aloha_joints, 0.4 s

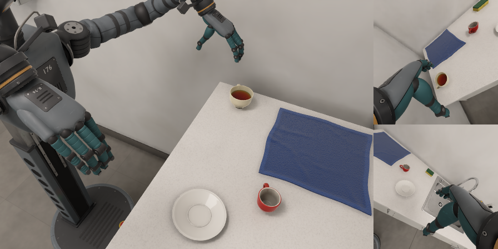R joints 126 47 -76 100 -88 103 -127, 422 -165 361, 0 0 -100, 100 0 0, 96, tips 15 -12 123, 21 106 124, 4 106 125, -13 107 122, -28 104 102. L joints 73 74 -37 90 78 -90 10, 458 403 230, -1 -1 -100, -100 0 1, 96, tips 15 22 118, 21 -115 118, 4 -116 120, -13 -116 117, -27 -110 98. Torso joints 757. Camera 729 -357 752, -31 61 -73, 89 46 1
[1.274, 1.299, -0.652, 1.574, 1.358, -1.573, 0.169, 1.00, 0.015, 0.022, 0.118, 0.021, -0.115, 0.118, 0.004, -0.116, 0.120, -0.013, -0.116, 0.117, -0.027, -0.110, 0.098, 2.200, 0.813, -1.320, 1.743, -1.543, 1.806, -2.211, 1.00, 0.015, -0.012, 0.123, 0.021, 0.106, 0.124, 0.004, 0.106, 0.125, -0.013, 0.107, 0.122, -0.028, 0.104, 0.102, 0.757]

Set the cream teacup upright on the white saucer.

[1.195, 1.142, -0.706, 1.257, 1.254, -1.358, -0.024, 1.00, 0.015, 0.006, 0.122, 0.021, -0.108, 0.121, 0.004, -0.111, 0.121, -0.013, -0.116, 0.116, -0.029, -0.113, 0.095, 2.217, 0.827, -1.325, 1.739, -1.530, 1.813, -2.225, 1.00, 0.015, -0.012, 0.123, 0.021, 0.106, 0.124, 0.004, 0.106, 0.125, -0.013, 0.107, 0.122, -0.028, 0.104, 0.102, 0.758]
